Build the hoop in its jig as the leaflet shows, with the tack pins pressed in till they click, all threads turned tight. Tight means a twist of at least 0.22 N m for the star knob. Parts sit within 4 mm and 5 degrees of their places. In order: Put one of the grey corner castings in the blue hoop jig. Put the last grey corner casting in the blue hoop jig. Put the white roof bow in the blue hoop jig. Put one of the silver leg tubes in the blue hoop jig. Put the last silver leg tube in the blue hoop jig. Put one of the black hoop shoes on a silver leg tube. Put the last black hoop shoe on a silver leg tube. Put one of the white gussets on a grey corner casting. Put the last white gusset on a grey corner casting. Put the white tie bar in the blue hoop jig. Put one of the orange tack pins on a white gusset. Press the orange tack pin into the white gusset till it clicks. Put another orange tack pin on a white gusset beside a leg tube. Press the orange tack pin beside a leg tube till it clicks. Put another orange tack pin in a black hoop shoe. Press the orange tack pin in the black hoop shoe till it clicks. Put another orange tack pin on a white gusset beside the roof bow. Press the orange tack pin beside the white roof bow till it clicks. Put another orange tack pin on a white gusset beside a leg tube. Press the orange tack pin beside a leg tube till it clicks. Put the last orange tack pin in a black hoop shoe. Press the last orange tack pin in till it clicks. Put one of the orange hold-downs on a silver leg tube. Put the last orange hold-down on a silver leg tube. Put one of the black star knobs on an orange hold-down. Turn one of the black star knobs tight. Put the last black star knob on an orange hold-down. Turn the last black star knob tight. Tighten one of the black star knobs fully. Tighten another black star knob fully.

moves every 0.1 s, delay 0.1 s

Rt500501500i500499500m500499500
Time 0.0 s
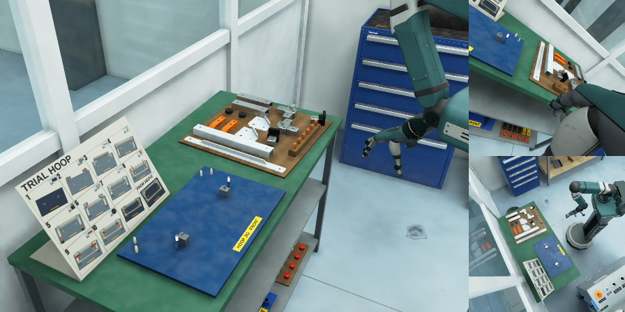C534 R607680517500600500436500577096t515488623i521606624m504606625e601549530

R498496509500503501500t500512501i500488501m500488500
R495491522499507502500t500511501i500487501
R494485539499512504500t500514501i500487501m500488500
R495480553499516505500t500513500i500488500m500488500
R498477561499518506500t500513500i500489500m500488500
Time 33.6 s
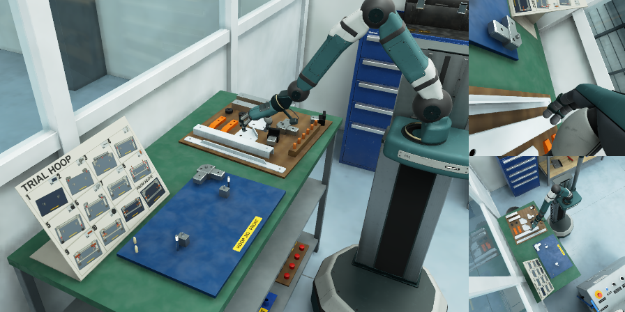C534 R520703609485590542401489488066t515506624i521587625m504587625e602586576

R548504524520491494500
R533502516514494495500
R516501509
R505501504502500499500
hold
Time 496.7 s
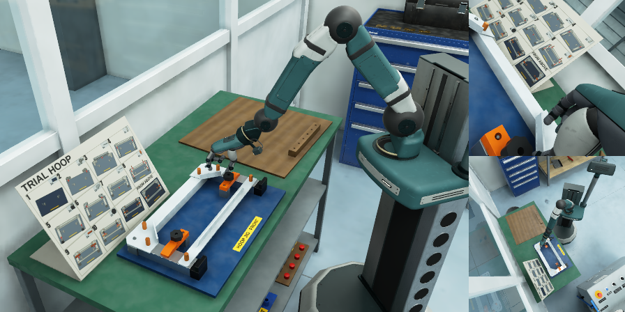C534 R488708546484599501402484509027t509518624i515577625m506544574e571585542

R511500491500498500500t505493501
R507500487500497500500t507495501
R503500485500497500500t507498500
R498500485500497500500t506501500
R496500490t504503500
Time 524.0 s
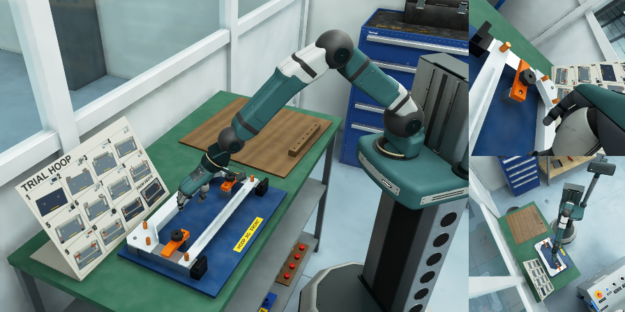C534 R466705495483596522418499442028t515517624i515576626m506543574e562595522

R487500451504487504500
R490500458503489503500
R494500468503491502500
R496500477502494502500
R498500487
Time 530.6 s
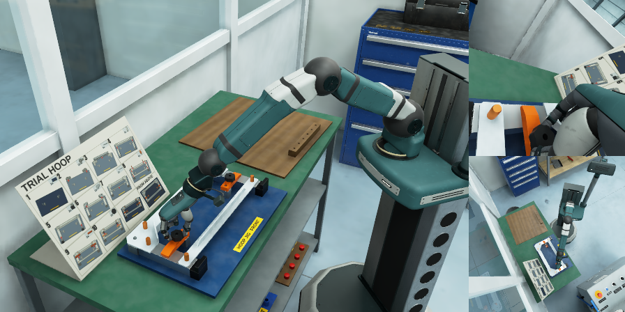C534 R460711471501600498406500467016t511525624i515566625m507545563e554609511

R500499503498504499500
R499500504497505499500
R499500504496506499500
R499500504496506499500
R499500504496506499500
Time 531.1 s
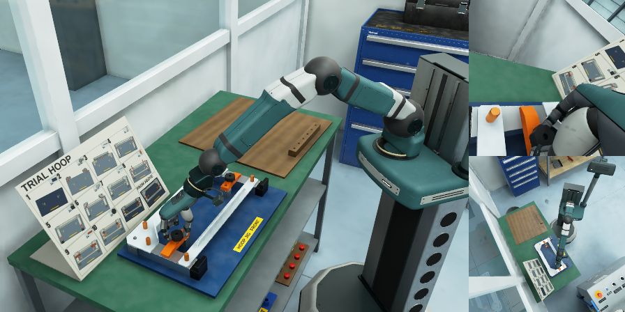C534 R460711471502600493404500473016t513525624i515567626m507545563e554609512

R499500504496506499500
R499500504497506499500
R499500504497506499500
R499500504496506499500
R499500504496506499500
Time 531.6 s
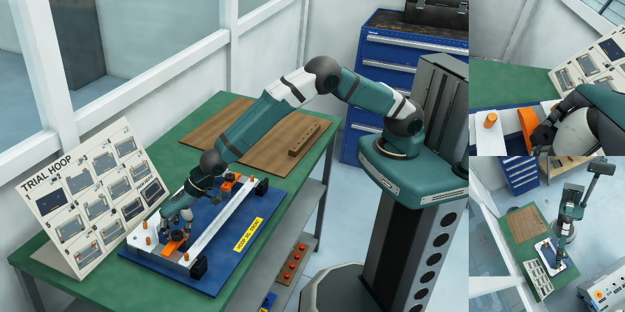C534 R460711471502599488402500480017t512525624i515567626m507545563e554609512

R499500504496506499500
R499500504496506499500
R499500505496506499500
R499500505497505499500
hold
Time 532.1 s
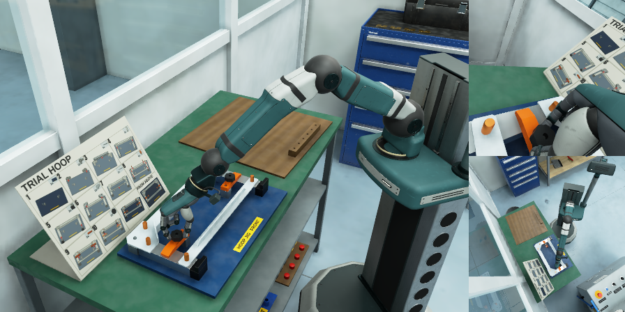C534 R460711471502598482401500488017t512525624i515567626m507545563e555608512

R499500504
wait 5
Rt510516496i502486496
Rt499500500i500499500
Rt500498500i500502500
Rt501496500i500504500
Rt503491500i500509500m500499503
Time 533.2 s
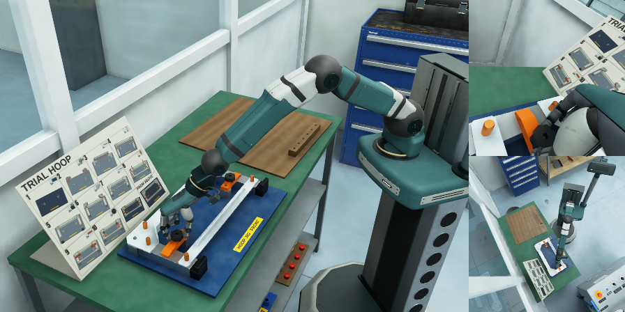C534 R460711471502598482401500489020t510523624i515569626m507545563e555608512

Rt504492500i500509499m500499506
Rt503496500i500505499
Rm500500506
Rt501501500i501499500m500500505
Rm500499505
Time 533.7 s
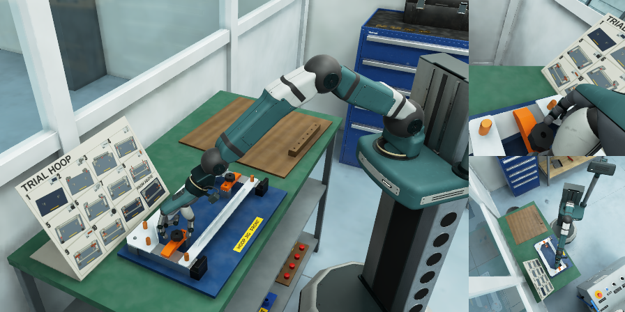C534 R460711472502598481400500490030t515516624i515577625m507544570e554608513

Rt500501500
Ri500499500
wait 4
R501493502
R502486506501500501500
R505485518502499501500
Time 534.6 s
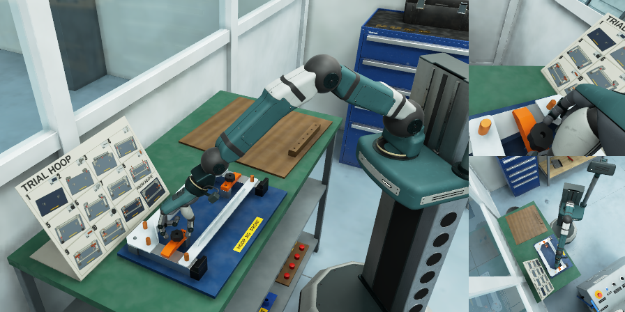C534 R460709473502598481400500490028t515517624i515576625m507543574e556606513

R508489530504498501500
R512493540506498501500
R516497547507498502500
R519499550508497502500
R520500551508497501500
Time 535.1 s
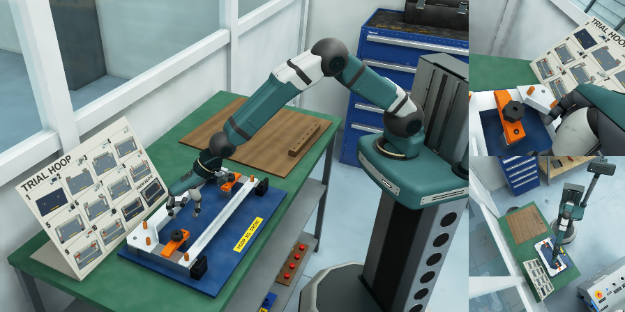C534 R466705491499600490401498487028t515517624i515576625m507543574e561597522

R522500550508497501500
R524500549508497501500
R527500548508497501500
R528500547509497500500
R530500546509497500500
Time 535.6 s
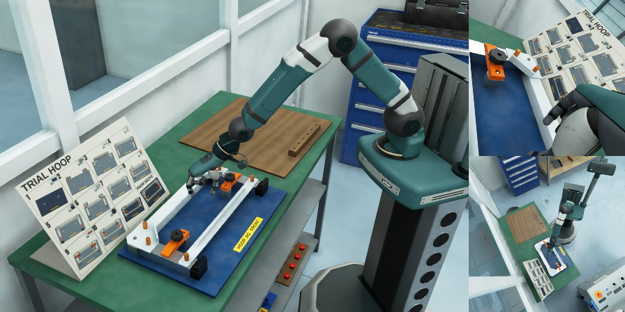C534 R478705517496600505402497481028t515517624i515576625m507543574e568588532

R531500544509497500500
R530500539508497500500
R526500532507498499500
R520501525505498499500
R515500518504499500500
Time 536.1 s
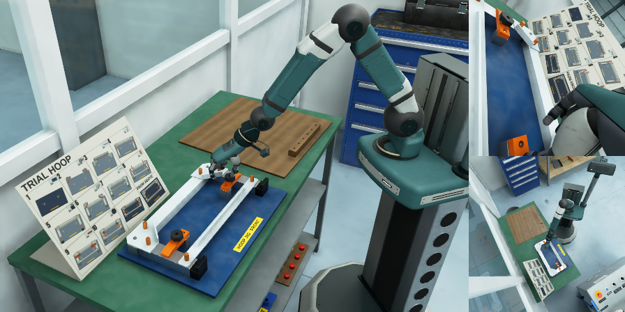C534 R492705537495598518403499476028t515517624i515576625m507543574e575582538

R508500510
R503500504
hold
hold
hold
hold
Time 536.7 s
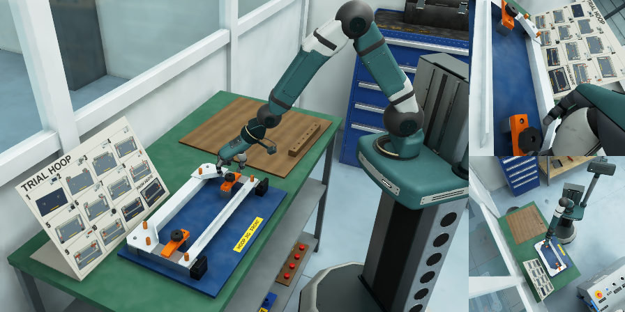C534 R495705540495598521403500476028t515517624i515576625m507543574e576581539

R500507501
R500513501
R500515501
R500512500
hold
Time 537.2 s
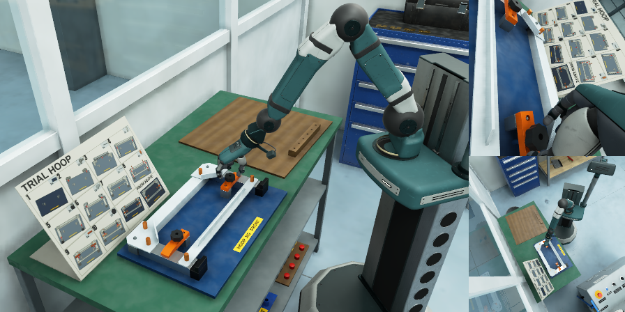C534 R495710541495598521403500476028t515517624i515576625m507543574e573584539

R500502500
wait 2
Rt501504500i500496500
hold
Rt500504500i500496500
Rt500503500i500496500
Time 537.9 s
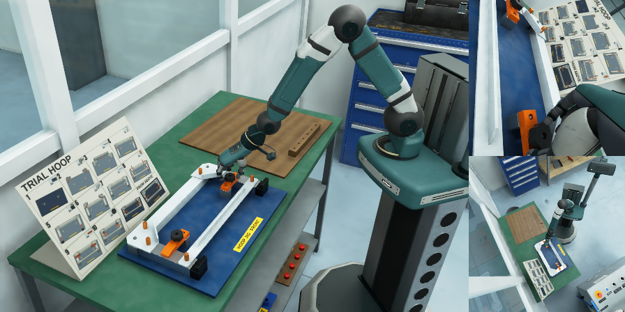C534 R495711541495598521403500476023t515520624i515572625m507543574e572584539

Rt500503500i500496500
Rt500503500i500496500
Rt500503500i500496500
Rt500503500i500501500
Rt500504499i500495499
Rt501516496i502483495m500500498
Rt502526492i504473491m500500497
Rt503528491i505471489m500500497
Rt503529490m500500497
R501500499500499499500i501471489m500500497
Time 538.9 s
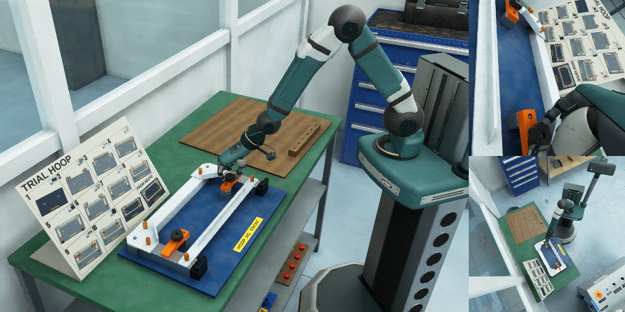C534 R495711541494598521403499476015t517525624i523567625m507543571e572584539

Rt501530489i494472488m500500497
Rt505530489m500500497
Rt511531489i489475489m500500497
Rt514531489i490475488m500500497
R501500500499502499500t516531489m500500497
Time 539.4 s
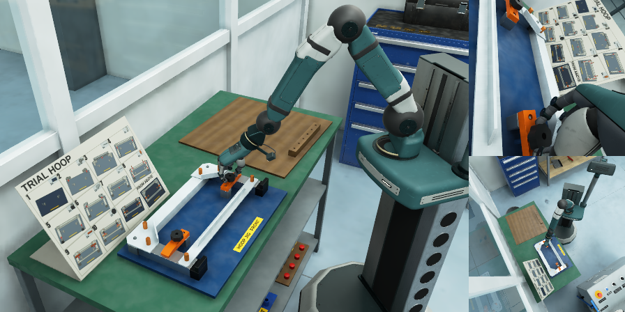C534 R495711540495598521403500475015t509525624i519565625m507543566e572584539

R500499503497505499500t516531489i501474489
R501499502496506499500
R501500501496507499500t515532488i497473488m500501499
R501500501495507499500
R501500501495507499500t517532488
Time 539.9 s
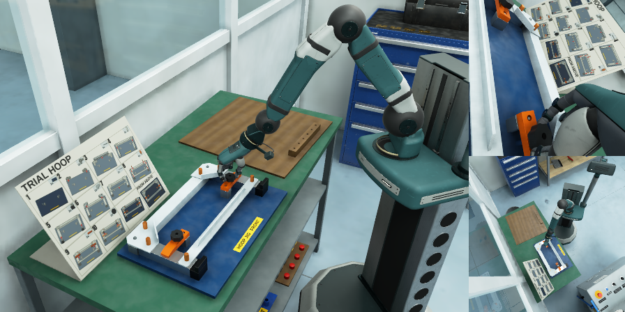C534 R495711541497599515401500484015t511525624i520565625m507544564e572584539

R500499503496507499500t517531488i502473489m500501499
R501499503496507499500i503474490
R501500502496507500500t516532488i500473489
R501500499496507500500t513531488i494470486
R500500499496507500500
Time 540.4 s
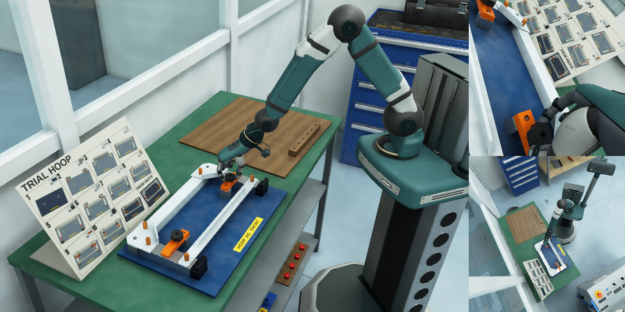C534 R495711541500600507400500496015t514526624i521566626m507545563e572584540

R500500501495507500500t516531488i499471487
R501499501495507500500i501472488
R501499503496507500500
R500499504496507501500i504474490
R501499504495508501500
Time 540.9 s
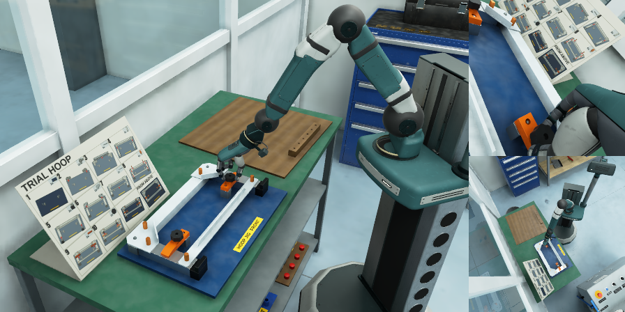C534 R495711540501600500400501505016t515525624i515567625m507545562e572584540

R501499504495508501500
R500499505496508501500
R501499505496507501500
R501499505495508501500
R501499505495508501500
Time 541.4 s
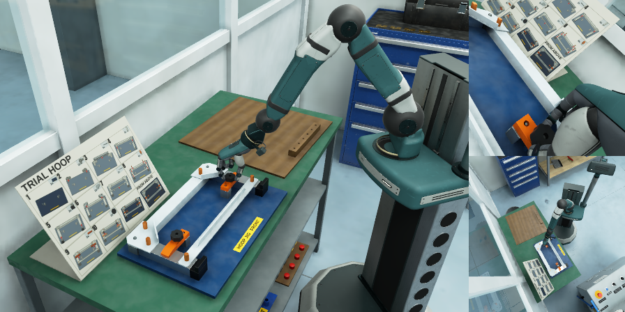C534 R495711540499600491402501517016t515525624i515567625m507545562e572584540

R501499505496507501500
R501499505497505501500
hold
Rt501521492i505473490
Rt488512496i505470488
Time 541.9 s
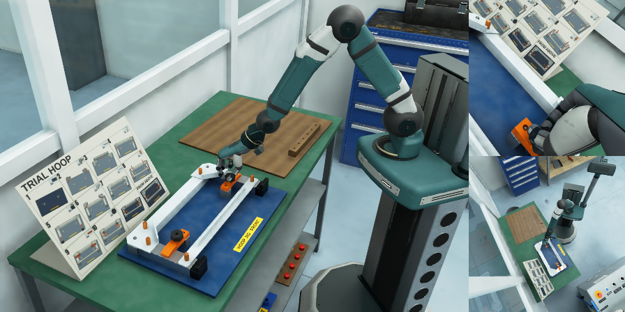C534 R494711540497599488403500523000t532549616i515563624m507545562e572585541

Ri505472488
Ri504472488
Rt487508497i503471487
R506500504
hold
hold
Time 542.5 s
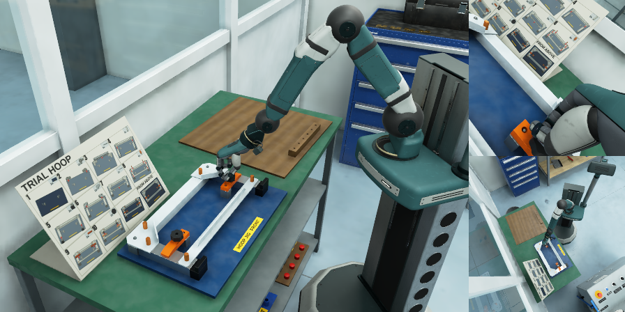C534 R493711540497599488403500524000t532549617i516560625m507545562e572585541

R507495504
R507489505
R506479504
R507469504
R508475502t492509496i505472486
Rt494510496i504479489
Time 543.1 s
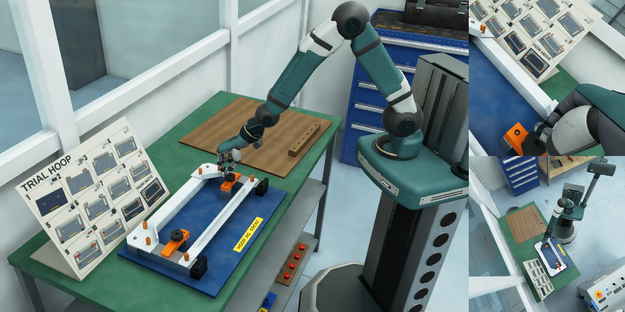C534 R495702542497599487403500524000t525550617i517551622m507545562e578580541

R497501497t490485507i499508503m500499503
Rt489489507i499505503m499498512
R501499499t489491506i499503503
Rt494498503i500498501
R499500500t499503500i501496500
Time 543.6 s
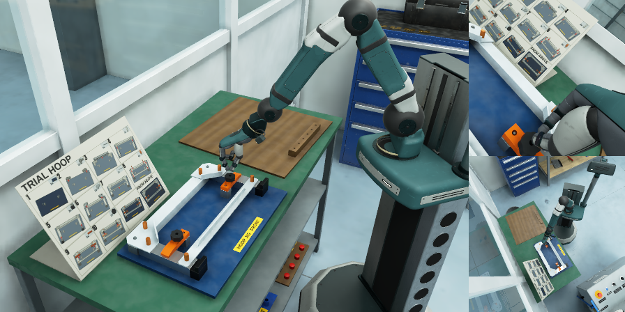C534 R495702541497599487403500524000t516540624i516556625m506543572e578580541

Rt500506498i501493498m500501500
Rt502515494i503484494m500500498
R501493499t501505498i501494498
R502483499t500477504i498522503m501500500
R510474500t499455502i497548500m500500501
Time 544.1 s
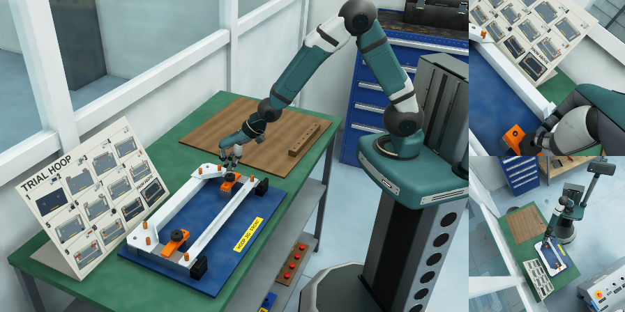C534 R495700541497599487403500524000t515542624i517553625m506543572e581578540

R520470500t500448498i499546499m500500502
R528471499i500534495m500500501
R533474498
R534476498
R534476498500501499500
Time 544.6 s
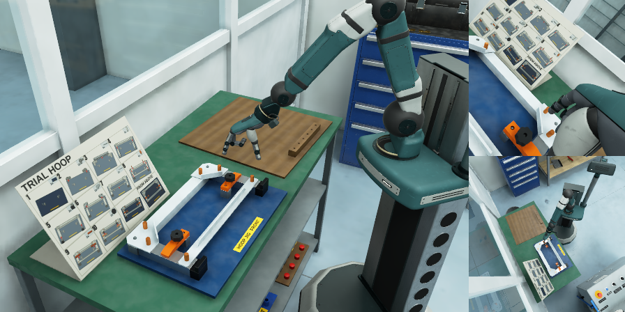C534 R506687541497599488403500524069t515490623i515604624m506543574e597571539

R531479499t500499500
R526483499
R515490499
R506495499
hold
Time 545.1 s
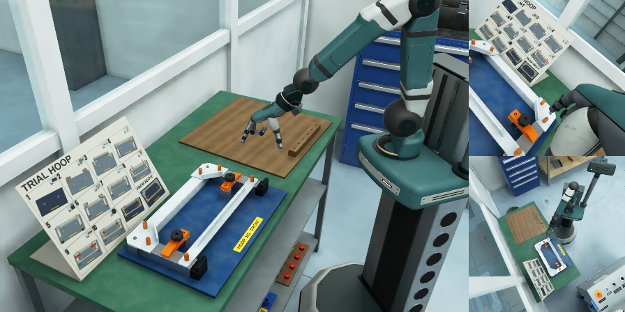C534 R520677540497599488403500525072t515488623i515606624m506543574e616568538

hold
R499500500500500500500
hold
hold
hold
hold
